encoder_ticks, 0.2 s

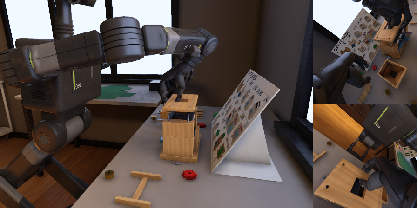R joints 108 4 -99 63 135 -107 -117, 442 5 186, 2 -1 -100, -100 1 -2, 22, tips 15 30 124, 23 66 125, 6 67 125, -10 42 56, -22 42 51. L joints 116 72 -93 120 92 -65 18, 446 255 222, 0 0 -100, -85 53 0, 26, tips 15 -26 124, 24 -67 125, 6 -67 125, -10 -40 66, -22 -39 59. Torso joints 226. Base. Camera 573 -701 377, -25 93 -28, 97 25 -2
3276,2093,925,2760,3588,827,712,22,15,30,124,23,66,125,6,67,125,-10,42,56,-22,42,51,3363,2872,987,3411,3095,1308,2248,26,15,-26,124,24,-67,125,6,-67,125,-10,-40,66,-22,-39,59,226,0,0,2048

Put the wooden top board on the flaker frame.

3273,2094,926,2762,3583,833,710,7,17,53,115,22,54,122,6,55,120,-10,42,57,-21,42,51,3363,2872,987,3411,3096,1309,2247,26,15,-26,124,24,-66,125,7,-67,125,-10,-40,66,-21,-39,59,226,0,0,2048
